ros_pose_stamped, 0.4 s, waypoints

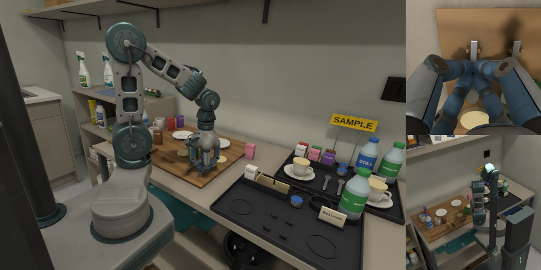R 401 -14 900, 0 0 -100, 71 70 0, 5, tips 0 -13 158, 12 0 160, 0 11 159, -12 0 160. Base. Camera -156 -414 1319, 74 55 -39, 60 -80 3
pose: {position: {x: 0.4006, y: -0.0145, z: 0.8998}, orientation: {x: 0.384, y: 0.923, z: 0.001, w: 0.001}}
gripper: {position: 0.0046}
thumb: {thumb_x: 0.0000, thumb_y: -0.0128, thumb_z: 0.1579}
index: {index_x: 0.0118, index_y: 0.0000, index_z: 0.1595}
middle: {middle_x: 0.0000, middle_y: 0.0109, middle_z: 0.1591}
ring: {ring_x: -0.0120, ring_y: 0.0000, ring_z: 0.1596}
base: {forward: 0.0000, left: 0.0000, turn_left: 0.000}

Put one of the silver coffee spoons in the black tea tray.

pose: {position: {x: 0.4006, y: -0.0142, z: 0.9070}, orientation: {x: 0.384, y: 0.923, z: 0.001, w: 0.001}}
gripper: {position: 0.0002}
thumb: {thumb_x: 0.0000, thumb_y: -0.0038, thumb_z: 0.1539}
index: {index_x: 0.0004, index_y: 0.0000, index_z: 0.1523}
middle: {middle_x: 0.0000, middle_y: -0.0032, middle_z: 0.1521}
ring: {ring_x: -0.0010, ring_y: 0.0000, ring_z: 0.1526}
